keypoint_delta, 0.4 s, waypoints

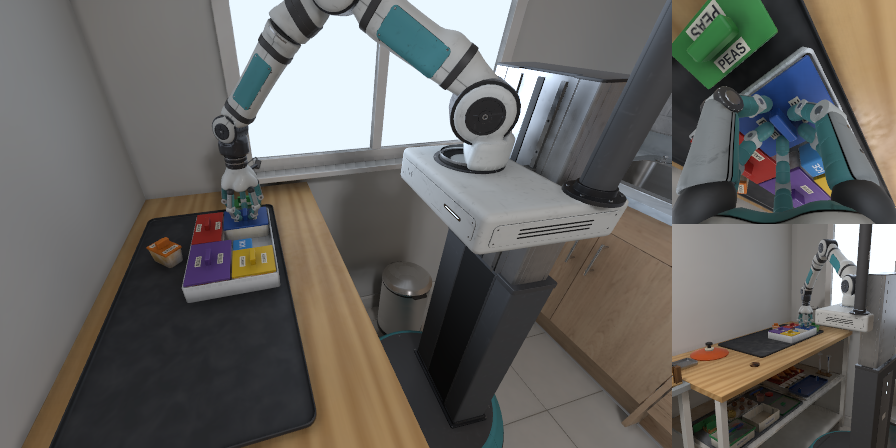R -270 473 780, -1 100 -1, 28 -1 -96, 43, tips 0 -36 145, 19 -6 146, 16 20 145, -17 20 145, -20 -7 146. Base. Camera 1428, 0 55 84, 100 -1 0

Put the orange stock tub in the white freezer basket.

R497466498499499509502499490t500499501i511496500m503506501r498506501l489497500 B500500500
